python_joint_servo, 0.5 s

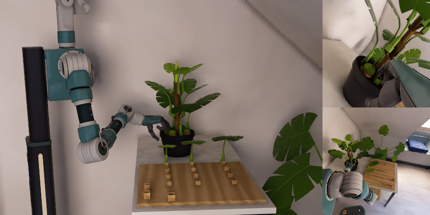R joints 3 20 -44 122 -38 -69 58, 480 -34 105, 50 -4 -86, 86 -8 51, 39, tips 15 10 124, 15 83 125, 6 44 74, -10 40 66, -21 39 59. Torso joints 738. Base. Camera -196 -1810 594, 35 92 -19, 93 -36 -2
arm.servo_j([0.049, 0.345, -0.768, 2.121, -0.670, -1.198, 1.008])
arm.gripper.move(0.039)
arm.move_thumb(0.015, 0.010, 0.124)
arm.move_index(0.015, 0.083, 0.125)
arm.move_middle(0.006, 0.044, 0.074)
arm.move_ring(-0.010, 0.040, 0.066)
arm.move_little(-0.021, 0.039, 0.059)
torso.move(0.738)
base.move(0.000, 0.000, 0.000)

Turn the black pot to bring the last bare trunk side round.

arm.gripper.move(0.026)
arm.move_thumb(0.015, 0.017, 0.124)
arm.move_index(0.015, 0.073, 0.125)
arm.move_ring(-0.010, 0.040, 0.065)
arm.move_little(-0.022, 0.039, 0.060)
